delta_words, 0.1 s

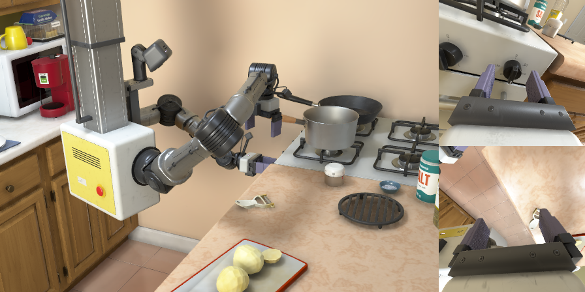R 117 618 1615, 0 100 0, 73 0 -68, 94. L 160 850 1832, 90 0 -43, -43 -11 -90, 60. Base. Camera 1727, -1 39 92, 100 3 0

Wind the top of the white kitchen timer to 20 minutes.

R right 0 L left 26 up 10 away 27 tipleft 1
